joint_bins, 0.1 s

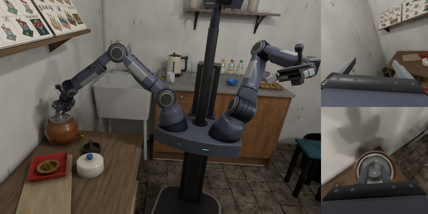R joints 68 30 0 79 -50 35 -107, 206 -786 170, -15 -51 -85, -96 28 0, 34. L joints 9 -37 -19 118 56 61 67, 321 282 567, 83 -55 -7, -53 -74 -41, 110. Torso joints 574. Base. Camera 1146 65 756, -88 -24 -41, -28 96 6

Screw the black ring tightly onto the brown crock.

127 119 130 134 134 133 129 92 128 128 128 128 128 128 128 255 128 128 128 128
